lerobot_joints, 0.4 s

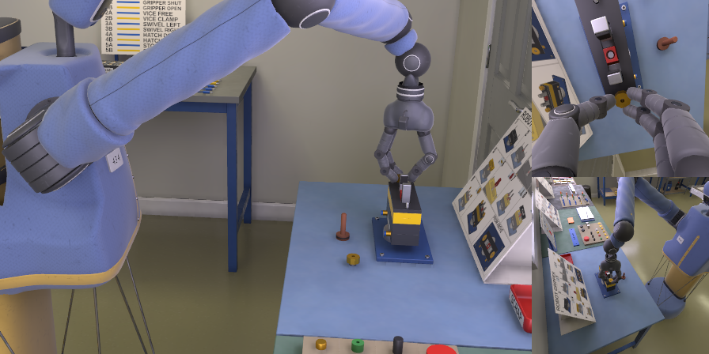R joints 125 11 -118 89 -70 34 8, 804 33 138, 0 1 -100, -92 39 0, 13, tips 0 -19 174, 15 19 177, -15 15 176. Torso joints 506. Base. Camera 500 -1492 680, -1 94 -34, 100 1 1
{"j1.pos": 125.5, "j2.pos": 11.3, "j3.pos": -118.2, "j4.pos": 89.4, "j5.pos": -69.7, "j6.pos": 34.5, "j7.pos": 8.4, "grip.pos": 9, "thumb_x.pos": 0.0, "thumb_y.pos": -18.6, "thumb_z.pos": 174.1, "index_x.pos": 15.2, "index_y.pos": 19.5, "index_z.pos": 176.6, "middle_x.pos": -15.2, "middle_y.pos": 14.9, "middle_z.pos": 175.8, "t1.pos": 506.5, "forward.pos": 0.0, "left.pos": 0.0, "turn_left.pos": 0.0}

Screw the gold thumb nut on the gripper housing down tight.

{"j1.pos": 124.6, "j2.pos": 11.8, "j3.pos": -116.7, "j4.pos": 89.4, "j5.pos": -71.3, "j6.pos": 33.5, "j7.pos": 40.4, "grip.pos": 0, "thumb_x.pos": 0.0, "thumb_y.pos": 3.2, "thumb_z.pos": 163.2, "index_x.pos": 15.2, "index_y.pos": 0.7, "index_z.pos": 168.7, "middle_x.pos": -15.2, "middle_y.pos": -1.3, "middle_z.pos": 168.8, "t1.pos": 506.6, "forward.pos": 0.1, "left.pos": 0.0, "turn_left.pos": 0.0}
